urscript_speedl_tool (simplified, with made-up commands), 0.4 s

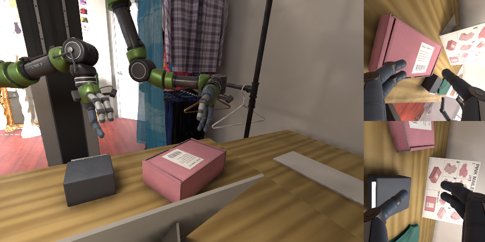R -218 184 478, 53 62 -58, 44 -79 -43, 59, tips 0 -39 145, 12 38 146, -12 37 146. L 76 198 581, -28 71 -64, -26 -70 -66, 65, tips 0 41 145, 12 -41 147, -12 -41 147. Base. Camera 1174, 1 32 95, 100 -4 0

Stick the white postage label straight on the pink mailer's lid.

right: speedl(in_tool([-0.001, 0.001, -0.003, 0.00, 0.00, 0.00]), a=5)
right: rq_move(134)
right: set_thumb([0.000, 0.000, 0.000])
right: set_index([0.000, 0.000, 0.000])
right: set_middle([0.000, 0.000, 0.000])
left: speedl(in_tool([0.039, -0.124, -0.150, 0.00, 0.00, 0.00]), a=5)
left: rq_move(122)
left: set_thumb([0.000, 0.000, 0.000])
left: set_index([0.000, 0.000, 0.000])
left: set_middle([0.000, 0.000, 0.000])
set_base([0.000, 0.000, 0.000])
